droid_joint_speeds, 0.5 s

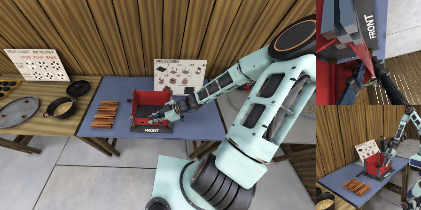R joints 28 46 38 135 62 25 -158, 317 249 113, -12 74 -66, -99 -16 0, 22. Torso joints 403. Head 11 54. Camera -8 149 729, 58 11 -81, 19 -98 0

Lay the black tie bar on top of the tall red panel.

[-0.19, -0.36, -0.08, -0.21, -0.18, 0.40, 0.52, 0.67, 0.001, 0.00, 0.00]
